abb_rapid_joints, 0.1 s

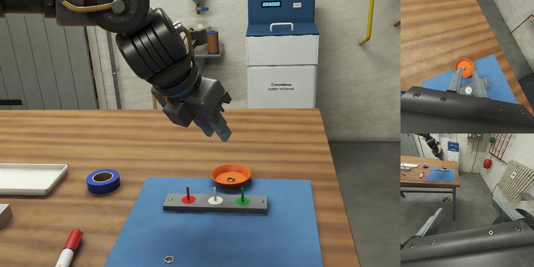R joints 77 54 -51 143 -48 -4 -92, 421 -89 287, 30 88 -37, 92 -17 35, 110. L joints 51 103 -59 90 -54 -14 -53, 366 815 118, 38 43 -82, 75 -66 0, 23. Torso joints 708. Camera 368 129 423, -4 91 -41, 100 1 -6
T_ROB_R: MoveAbsJ [76.5,53.8,-51.3,142.8,-47.9,-4.2,-92.2], vmax, fine, tool0;
T_ROB_R: g_MoveTo 110.0;
T_ROB_L: MoveAbsJ [50.6,103.3,-59.5,90.5,-54.3,-13.8,-52.7], vmax, fine, tool0;
T_ROB_L: g_MoveTo 23.2;
Set_torso [707.6];

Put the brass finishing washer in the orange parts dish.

Stop;
